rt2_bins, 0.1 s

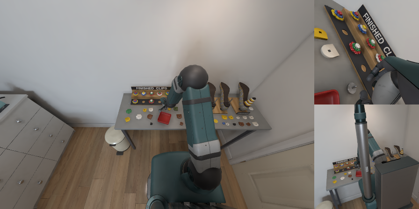R 585 118 42, 10 -11 -99, 93 37 5, 14, tips 17 27 106, 17 68 108, 6 44 74. Base. Camera 15 174 802, 61 1 -79, 1 -100 0

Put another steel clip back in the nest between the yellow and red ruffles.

0 128 128 128 128 128 128 218 128 128 128 128 128 128 128 128 128 128 128 128
